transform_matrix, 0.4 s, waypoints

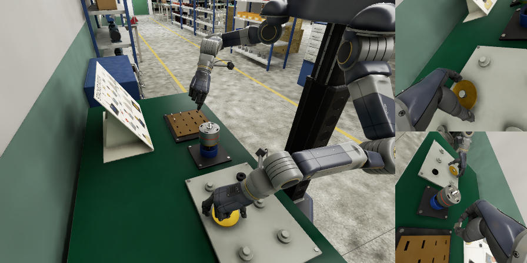R 476 -97 165, 22 -11 -97, 42 91 0, 3, tips 15 35 124, 16 60 125, 7 45 65, -10 42 57, -22 41 52. L 548 309 21, -1 0 -100, -88 48 1, 92, tips 15 6 125, 24 -100 126, 6 -100 125, -10 -40 66, -21 -39 60. Base. Camera 745 612 564, -28 -77 -58, -94 35 -1
right matrix: -0.879 0.421 0.223 0.476 0.407 0.907 -0.108 -0.097 -0.247 -0.004 -0.969 0.165; gripper: 0.003; thumb: 0.015 0.035 0.124; index: 0.016 0.060 0.125; middle: 0.007 0.045 0.065; ring: -0.010 0.042 0.057; little: -0.022 0.041 0.052
left matrix: -0.477 -0.879 -0.007 0.548 -0.879 0.477 0.002 0.309 0.002 0.007 -1.000 0.021; gripper: 0.092; thumb: 0.015 0.006 0.125; index: 0.024 -0.100 0.126; middle: 0.006 -0.100 0.125; ring: -0.010 -0.040 0.066; little: -0.021 -0.039 0.060
base: 0.000 0.000 0.000

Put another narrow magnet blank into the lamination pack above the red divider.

right matrix: -0.763 0.619 0.188 0.461 0.601 0.785 -0.149 0.003 -0.240 -0.001 -0.971 0.183; gripper: 0.000; thumb: 0.016 0.040 0.123; index: 0.017 0.055 0.124; little: -0.021 0.041 0.053
left matrix: -0.475 -0.880 -0.007 0.548 -0.880 0.475 0.000 0.310 0.003 0.006 -1.000 0.021; index: 0.024 -0.099 0.126; middle: 0.006 -0.101 0.125; little: -0.022 -0.039 0.059
